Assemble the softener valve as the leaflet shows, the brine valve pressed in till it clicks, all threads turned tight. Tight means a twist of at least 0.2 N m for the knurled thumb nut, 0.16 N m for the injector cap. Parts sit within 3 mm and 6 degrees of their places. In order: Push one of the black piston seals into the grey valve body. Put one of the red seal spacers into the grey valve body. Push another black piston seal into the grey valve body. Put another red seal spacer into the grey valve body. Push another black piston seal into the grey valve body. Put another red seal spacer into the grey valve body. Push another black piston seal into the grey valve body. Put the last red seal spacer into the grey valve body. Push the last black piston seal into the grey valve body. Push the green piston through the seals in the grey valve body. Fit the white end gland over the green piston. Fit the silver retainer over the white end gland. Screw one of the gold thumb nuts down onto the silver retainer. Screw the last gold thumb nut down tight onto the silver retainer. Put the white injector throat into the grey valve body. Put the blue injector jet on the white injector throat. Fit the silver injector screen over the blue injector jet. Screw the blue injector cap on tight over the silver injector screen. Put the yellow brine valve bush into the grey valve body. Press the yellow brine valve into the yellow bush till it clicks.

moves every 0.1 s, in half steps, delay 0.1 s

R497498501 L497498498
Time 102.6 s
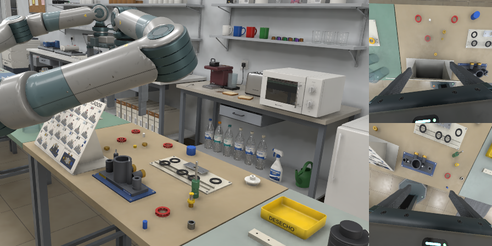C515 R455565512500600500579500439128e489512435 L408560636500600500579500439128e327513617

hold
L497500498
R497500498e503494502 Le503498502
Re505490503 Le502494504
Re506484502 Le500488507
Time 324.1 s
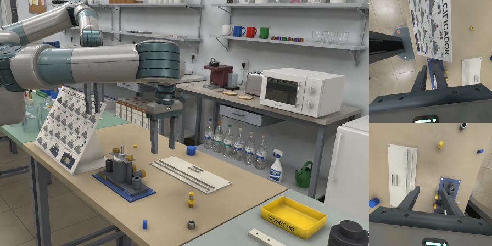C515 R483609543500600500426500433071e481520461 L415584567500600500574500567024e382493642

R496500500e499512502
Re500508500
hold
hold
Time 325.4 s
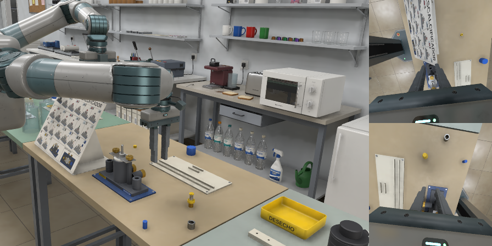C515 R480610520500600500426500433033e470531437 L419571581500600500574500567032e371491651

R481526372 L528518618e463534556
R481530372 L524538611e471540548
R481534372e389568409 L520566596e479548543
R482540375e388566421 L515586581
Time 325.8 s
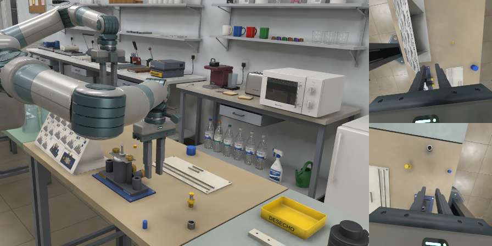C515 R478614499500600500426500432033e453542417 L424572602500600499574500567032e364497662

R482550390e397556436 L514598569
R485558409e416538453 L513598562
R489560439e446522473 L510582552
R494554467e475510487 L506562537
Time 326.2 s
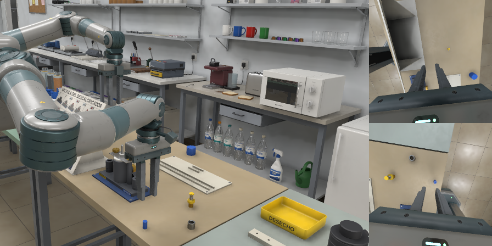C515 R475623479500600500426500432033e434553405 L427588614500600500574500567032e362507668

R497536488 L501534522
hold
hold
R496498498
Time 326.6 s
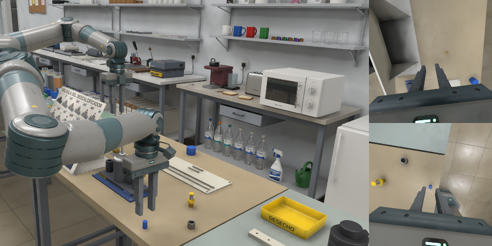C515 R475630475500600500426499432033e430554403 L428596620500600500574500567032e361512670

hold
hold
hold
R497514501
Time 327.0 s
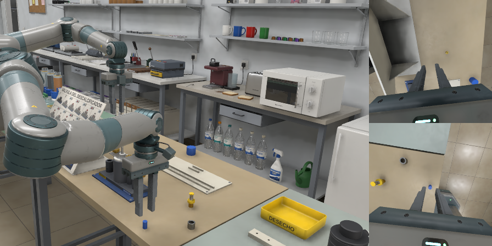C515 R475630474500600499426500433033e430554403 L428596620500600500574500567032e361512670

R499530502
R497542501
R497544501e519476506
R497536501e519474506
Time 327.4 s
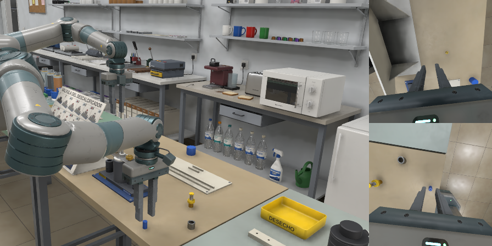C515 R475635475500600499426499433033e431554403 L428596620500600500574500567032e361512670

R497526501e517474505
R497514501e513486506
Re507494503
hold
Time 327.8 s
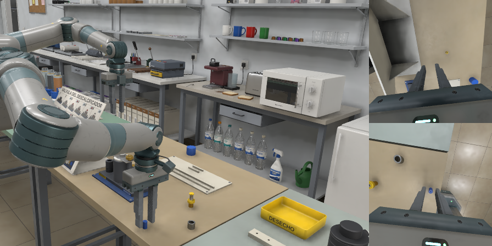C515 R475640475500600499426499433033e434550404 L428596620500600500574500567032e361512670

R498498499502500501475
hold
hold
hold
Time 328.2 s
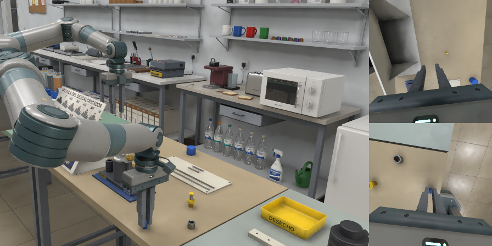C515 R475640475499600500426500432013e433550404 L428596620500600500574500567032e361512670

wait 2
R497476503
R494454508
R491434527
R486426548
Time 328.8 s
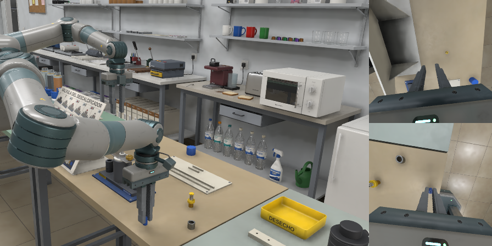C515 R475636475499600500426500433013e433550404 L428596620500600500574500567032e361512670

R478428576
R474436596
R471444609
R470450616
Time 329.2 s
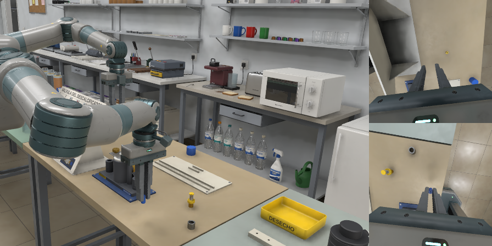C515 R472625488500600500426500433013e440547408 L428596620500600500574500567032e361512670

R467456617
R466460616
R467466618e601450611
R468474615e593444618
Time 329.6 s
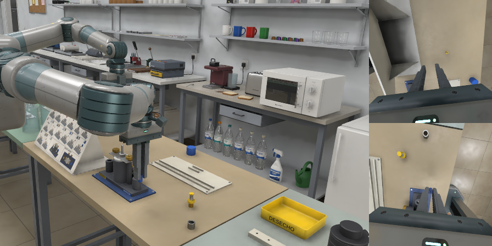C515 R467617508500600500426499433013e458540422 L428596620500600500574500567032e361512670

R472490601e579454610
R477508579
R482526551
R490536528
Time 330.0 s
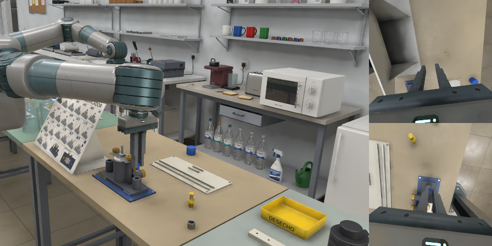C515 R462617525499600499426499432013e472532441 L428596620500600500574500567032e361512670

R496530509501498498500
R497516503
hold
R496498500500500500500
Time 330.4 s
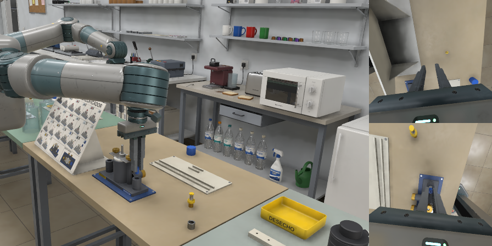C515 R462621527500600500427500432013e475533446 L428596619500600500574500567032e362512670

hold
hold
R500512500
R501528498
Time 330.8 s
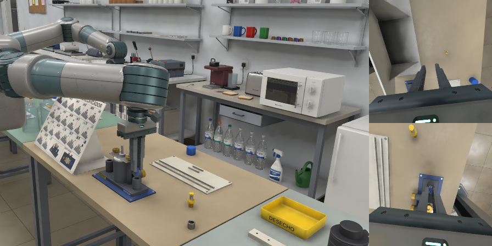C515 R462621527500600500427500432013e475533446 L428596620500600500574500567032e361512670

R498536499
R498532499
R496520500
hold
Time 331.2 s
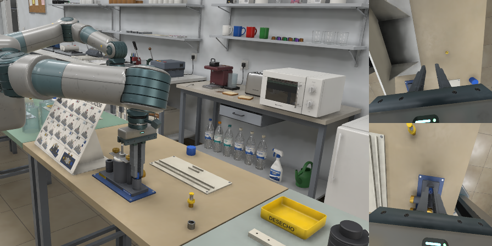C515 R462627527500600500427499432013e476534447 L428596620500600500574500567032e361512670

hold
hold
R498498499500500500513
hold
hold
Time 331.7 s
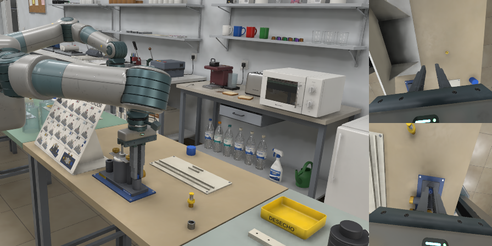C515 R462628527500600500427500432015e476535447 L428596620500600500574500567032e361512670

hold
R497494501
R498474499
R502454496
R513440484
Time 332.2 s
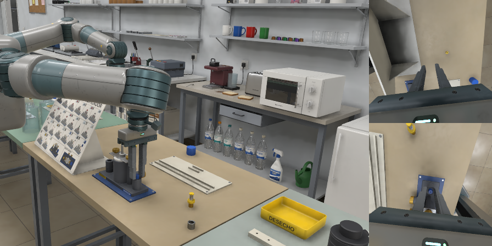C515 R462627527499600500427499432026e476535447 L428596620500600500574500567032e361512670

R527442468
R550456443
R567472424500500500512
R582486411
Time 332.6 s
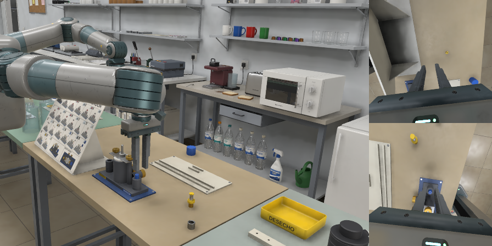C515 R466618522500600500427500432026e471534439 L428596620500600500574500567032e361512670

R586494406
R589500405
R587504404
R586510406
